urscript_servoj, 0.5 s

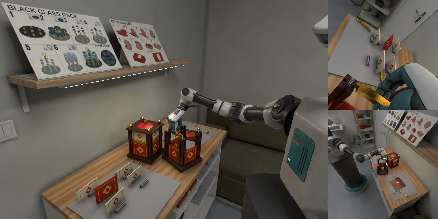R joints 24 65 70 94 -88 -63, 424 -565 233, 2 2 -100, 66 75 3, 9, tips 15 35 124, 24 59 126, 6 59 125, -10 43 56, -22 42 51. Torso joints 443. Base. Camera 346 436 724, 14 -93 -33, -99 -15 0
servoj([0.4218, 1.1351, 1.2273, 1.6327, -1.5281, -1.1052])
rq_move(231)
set_thumb([0.015, 0.035, 0.124])
set_index([0.024, 0.059, 0.126])
set_middle([0.006, 0.059, 0.125])
set_ring([-0.010, 0.043, 0.056])
set_little([-0.022, 0.042, 0.051])
set_torso([0.443])
set_base([0.000, 0.000, 0.0000])

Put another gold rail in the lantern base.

servoj([0.4158, 1.1265, 1.2185, 1.6279, -1.5209, -1.1168])
rq_move(255)
set_thumb([0.016, 0.052, 0.118])
set_index([0.022, 0.050, 0.123])
set_middle([0.005, 0.050, 0.122])
set_ring([-0.010, 0.042, 0.056])
set_base([0.000, 0.000, 0.0002])
